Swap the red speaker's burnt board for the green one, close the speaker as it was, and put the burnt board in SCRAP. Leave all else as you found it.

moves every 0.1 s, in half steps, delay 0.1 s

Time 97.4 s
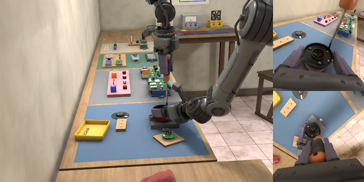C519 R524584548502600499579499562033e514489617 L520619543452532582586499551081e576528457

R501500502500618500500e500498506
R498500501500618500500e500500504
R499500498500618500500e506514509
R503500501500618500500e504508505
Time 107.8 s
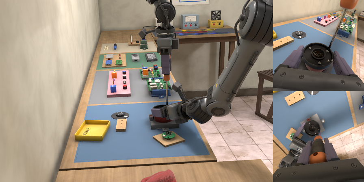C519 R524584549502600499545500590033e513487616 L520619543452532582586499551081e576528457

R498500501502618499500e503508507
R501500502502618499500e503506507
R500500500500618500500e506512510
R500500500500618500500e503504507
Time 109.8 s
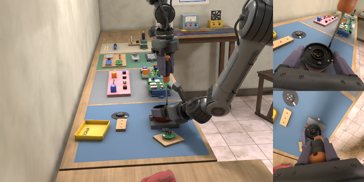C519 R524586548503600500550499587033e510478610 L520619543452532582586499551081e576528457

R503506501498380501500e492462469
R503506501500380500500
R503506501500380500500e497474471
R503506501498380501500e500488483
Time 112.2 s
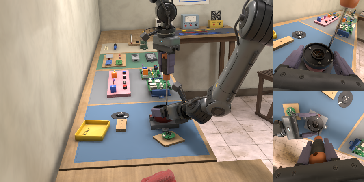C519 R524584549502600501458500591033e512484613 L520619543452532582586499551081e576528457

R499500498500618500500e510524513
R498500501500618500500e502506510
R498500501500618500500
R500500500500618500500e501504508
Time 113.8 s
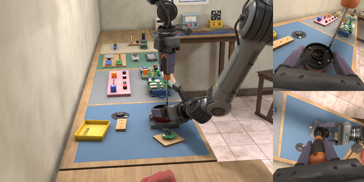C519 R524584549499600498555499417033e516493619 L520619543452532582586499551081e576528457

hold
R498508501
R498516501500492500500
R500514500500452500500
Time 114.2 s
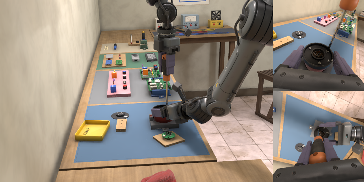C519 R524585549499600498557499418033e516493619 L520619543452532582586499551081e576528457

R500506500500410500500
R500506500500390500500e484470487
R502506499501386502500
R502506499499386503500
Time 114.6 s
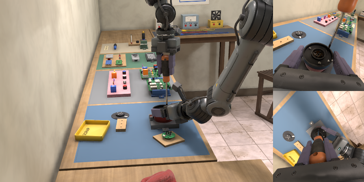C519 R524585549501600498598499479033e513487616 L520619543452532582586499551081e576528457

R502506499498386501500e486466482
R500506500500386500500
R502508499500386500500
R503508501498386501500e490464474
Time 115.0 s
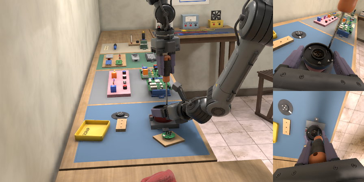C519 R524585548503600499573499568033e510480612 L520619543452532582586499551081e576528457

R503508501498386501500
R503508501498384501500
R503508501499384503500
R503508501499386503500e499480475
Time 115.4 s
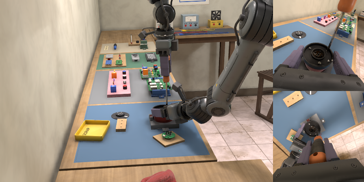C519 R524585548502600501496500600033e509472606 L520619543452532582586499551081e576528457

R503508501500386500500e500486478
R503508501500386500500e501498487
R503508501500386500500e501506497
R503508503500384500500e502504493
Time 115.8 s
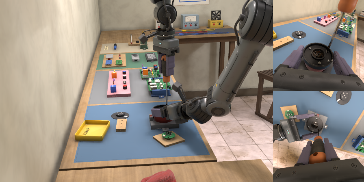C519 R524585548501600502430500571033e509470603 L520619543452532582586499551081e576528457

R501508504500384500500e501504497
R501508502500386500500e501504497
R501508502500386500500e500498496
R501508502500386500500e500498496
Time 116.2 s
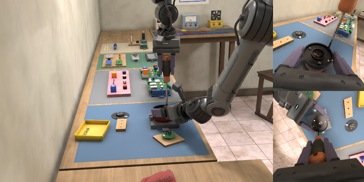C519 R524585548499600502402500482033e509469602 L520619543452532582586499551081e576528457

R501506502500394500500e499496498
R501496502500432500500
R501486502500480500500
R500472500500530500500
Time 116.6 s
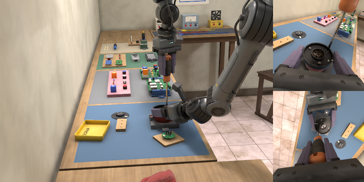C519 R524584549499600501416500446033e508467602 L520619543452532582586499551081e575528457

R500464500500566500500
R500462500500580500500
R500466504497580499500
R501482530480562499500
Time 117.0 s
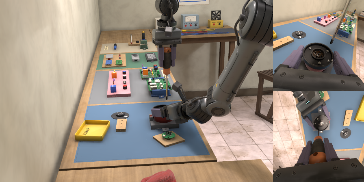C519 R524576549500600501400500498033e508467608 L520619543452532582586499551081e576528457

R502500559460544503500
R504506576452538504500
R506506575450538504500
R503506574451538506500e598526696
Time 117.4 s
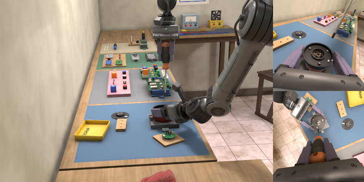C519 R524577563494595470404503529033e515472648 L520619543452532582586499551081e576528457

R501510579452544508500e624526679
R498512582453550512500
R496518583460558518500
R493526580472564522500
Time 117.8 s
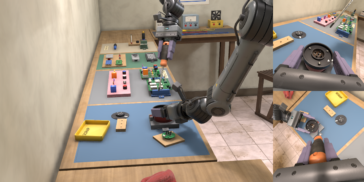C519 R524579580470579447421511560033e542479680 L520619543452532582586499551081e576528457

R492534568490566523500
R494536550504562520500
R498532533508550516500
R500524522509536512500e520570469
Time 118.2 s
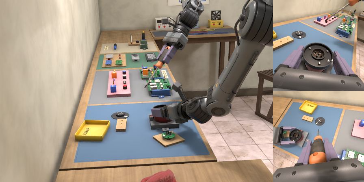C519 R522586592439572466454503589033e552494679 L520619543452532582586499551081e576528457

R502512510506520504500e517542483
R501504504503506501500
R499500498
hold
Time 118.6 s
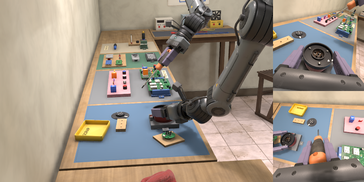C519 R522588594435571473462500592033e554499677 L520619543452532582586499551081e576528457

L500502500500500500513
hold
hold
L500500500
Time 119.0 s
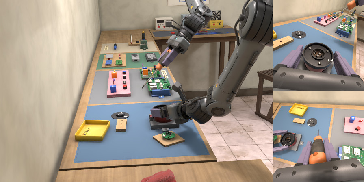C519 R523588593435571473461500592033e554499677 L520619543452532582586499551094e576528457

L500494500
L498476501500498500500
L498460501497492499500
L496464500495474493500
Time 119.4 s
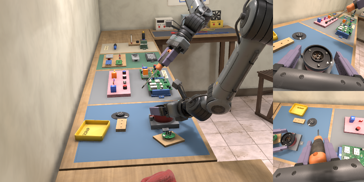C519 R523588593435571473461500592033e554499677 L519614543450532580585499553094e575526453

L494476502493460488500
L497486503492452484500
L494492500491448482500
L495496498489448483500
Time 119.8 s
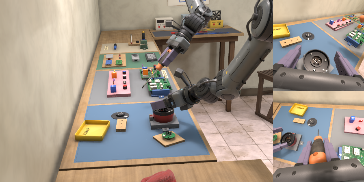C519 R523588593435571473461500592033e554499677 L518610543430544557561495579094e583528452

L497496499490448485500
L497496499490448485500
L499496498492450484500
L499494498492450484500
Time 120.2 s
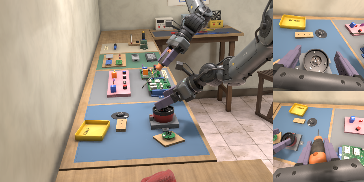C519 R523588593435571473461500592033e554499677 L518609543421557520522496597094e591534462

L501496497490452485500
L502498499491462488500
L502498499494474491500
L500498496496486495500
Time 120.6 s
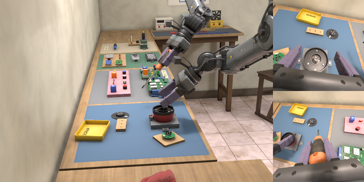C519 R523588593435571473461500592033e554499677 L518609542423564499498500600094e594538476

hold
L500500500
hold
hold
L498504501
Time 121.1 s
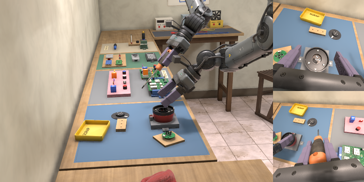C519 R523588593435571473461500592033e554499677 L518609542424565496496501600094e594538478

L498522501501498502500
L498540501
L501542502
L500532500
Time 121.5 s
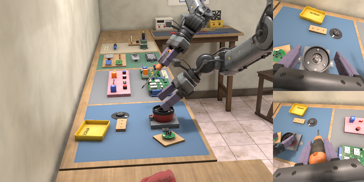C519 R523588593435571473461500592033e554499677 L518615542423564496495500600094e594539481

L500516500
hold
hold
L500500500502500499486
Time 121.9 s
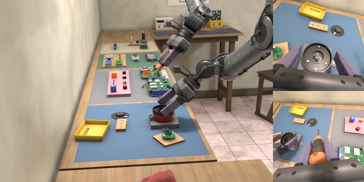C519 R523588593435571473461500592033e554499677 L518617542423564496495500600094e594539482

hold
L500500500500500500500
hold
hold
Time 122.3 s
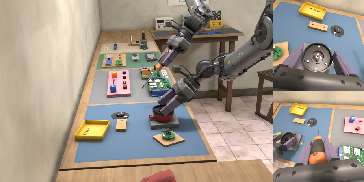C519 R523588593435571473461500592033e554499677 L518617542424564496495500600082e594539482

L500494500
L500488500
L499480498
L500472500
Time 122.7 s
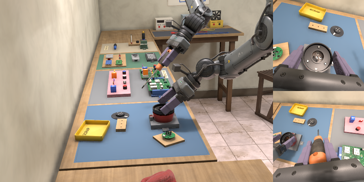C519 R523588593435571473461500592033e554499677 L518614542424564496495500600082e594539481

L500480500
hold
hold
L493480494
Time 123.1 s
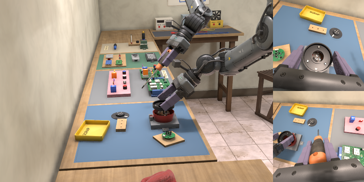C519 R523588593435571473461500592033e554499677 L518612542424564496495500600082e594539480

L483464483
L458470458
L437484437
L425492424
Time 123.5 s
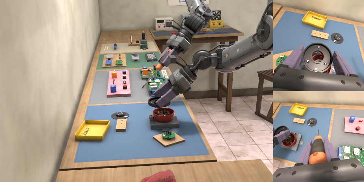C519 R523588593435571473461500592033e554499677 L510607534424564496495500600082e591537471

L424498422
L422500421
L424504422
L432526430
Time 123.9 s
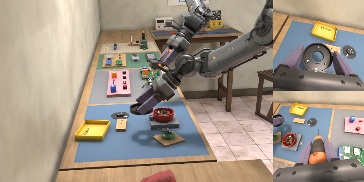C519 R523588593435571473461500592033e554499677 L493607516423564496495500600082e586532460

L446550444
L469572469
L489580489
L500566500
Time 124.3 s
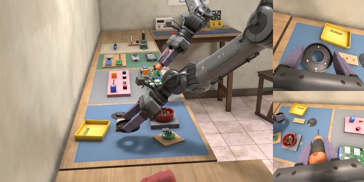C519 R523588593435571473461500592033e554499677 L485623508424564496495500600082e581533464

L503544501
L499528498
L500518500
L501508502
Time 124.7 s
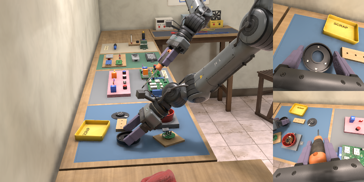C519 R523588593435571473461500592033e554499677 L485628508423564496495500600082e580534470

hold
hold
L499500498500500500510
L500500500
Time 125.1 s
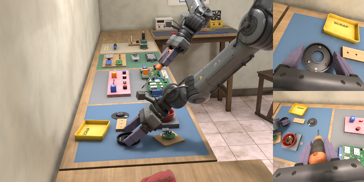C519 R523588593435571473461500592033e554499677 L486629508423564496495500600082e580534470

hold
hold
hold
hold
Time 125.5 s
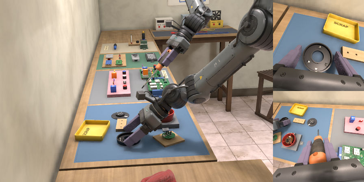C519 R523588593435571473461500592033e554499677 L486629508423564496495500600092e580534470

L500496500
L500474500
L500446500
L507420508
L521410520499500498500
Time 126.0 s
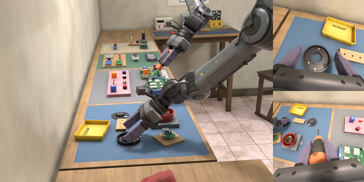C519 R523588593435571473461500592033e554499677 L486620508423564496495500600092e582532462

L546436546500500496500
L566468571500500496500
L581490586500500496500
L584498588500500494500
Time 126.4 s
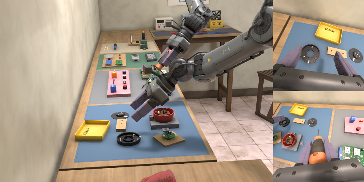C519 R523588593435571473461500592033e554499677 L497608520425567497495500600092e587533462

L580502583500500494500
L576504580500500494500
L562508564
L543512545499500498500
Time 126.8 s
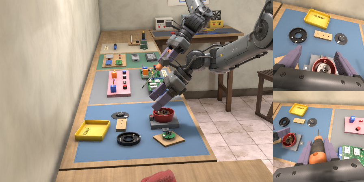C519 R523588593435571473461500592033e554499677 L514609538429570497495500600092e591537474

L521508522499500498500
L505502507
hold
hold
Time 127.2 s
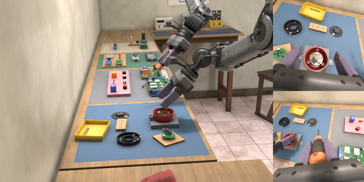C519 R523588593435571473461500592033e554499677 L518610542429571496495500600092e592538477

L500506500500500500460
L500512500500500500460
L500514500500500500460
L500514500
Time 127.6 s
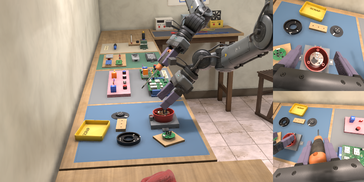C519 R523588593435571473461500592033e554499677 L518612542429571496495500600092e592538477

L500512500
L500512500502500499469
L500514500
L500514500
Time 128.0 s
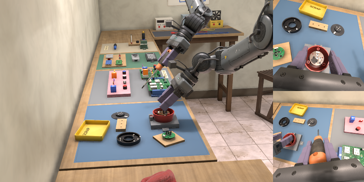C519 R523588593435571473461500592033e554499677 L518615542430571497495500600052e592538478

L500512500
L499512498
L500512500
L500514500
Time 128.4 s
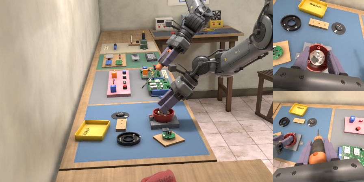C519 R523588593435571473461500592033e554499677 L518618542430571497495500600050e592538479

L500514500
L500512500
hold
hold
